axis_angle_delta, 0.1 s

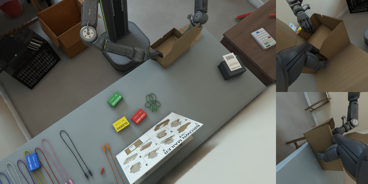R 560 -107 806, 38 23 -90, -23 96 14, 9, tips 12 35 103, 18 60 105, 3 53 104, -10 57 102, -23 59 92. L 562 125 794, 6 0 -100, -5 100 0, 0, tips 15 -35 103, 18 -45 104, 3 -46 103, -11 -48 101, -23 -45 92. Base. Camera 981 -598 1939, -26 21 -94, 60 80 1

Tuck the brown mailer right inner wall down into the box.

right position: 0.3 0.3 -1.1; rotation: 0.15 0.08 0.99 0.9; gripper: 0.0; thumb: 0.2 1.1 -0.4; index: 0.0 0.1 0.0; middle: 0.0 0.0 0.0; ring: 0.0 0.0 0.0; little: 0.0 0.0 0.0
left position: 0.0 -0.1 -0.7; rotation: 0.08 0.80 -0.59 0.4; thumb: 0.0 -1.7 -0.8; index: 0.0 0.5 -0.2; middle: 0.0 0.0 0.0; ring: 0.0 0.0 0.0; little: 0.0 0.0 0.0
base: 0.0 0.0 0.0
